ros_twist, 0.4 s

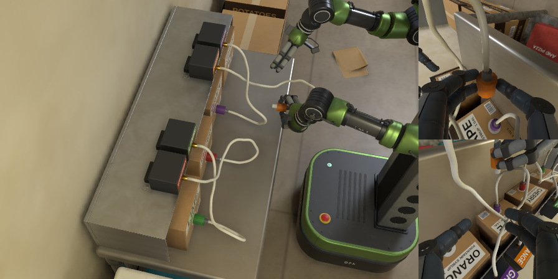R 465 -73 897, 45 60 -66, -2 75 66, 48, tips 0 -33 145, 12 32 146, -12 32 146. L 418 41 818, 40 -71 -58, 0 63 -77, 22, tips 0 18 144, 12 -22 147, -12 -21 146. Base. Camera 465 1002 2000, 12 -55 -83, -98 -21 0

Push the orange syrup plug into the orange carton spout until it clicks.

right_twist: {linear: {x: -0.059, y: -0.245, z: 0.049}, angular: {x: -0.86, y: -0.07, z: -0.05}}
right_gripper: {position: 0.048}
right_thumb: {thumb_x: 0.000, thumb_y: 0.000, thumb_z: 0.000}
right_index: {index_x: 0.000, index_y: 0.000, index_z: 0.000}
right_middle: {middle_x: 0.000, middle_y: 0.000, middle_z: 0.000}
left_twist: {linear: {x: 0.000, y: -0.261, z: 0.002}, angular: {x: -0.16, y: 0.00, z: 0.00}}
left_gripper: {position: 0.008}
left_thumb: {thumb_x: 0.000, thumb_y: 0.000, thumb_z: 0.000}
left_index: {index_x: 0.000, index_y: 0.000, index_z: 0.000}
left_middle: {middle_x: 0.000, middle_y: 0.000, middle_z: 0.000}
cmd_vel: {linear: {x: 0.000, y: 0.000}, angular: {z: 0.000}}
